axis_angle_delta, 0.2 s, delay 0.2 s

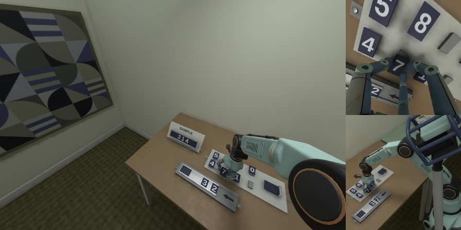R 500 231 31, 0 3 -100, 7 -100 -3, 31, tips 0 -36 148, 15 9 147, -15 9 147. Base. Camera 47 264 676, 64 50 -59, 61 -79 0

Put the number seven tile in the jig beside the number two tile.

position: -4.0 -2.3 3.4; gripper: 1.6; thumb: 0.0 0.5 -0.1; index: -0.1 -0.3 -0.1; middle: 0.1 -0.3 -0.1
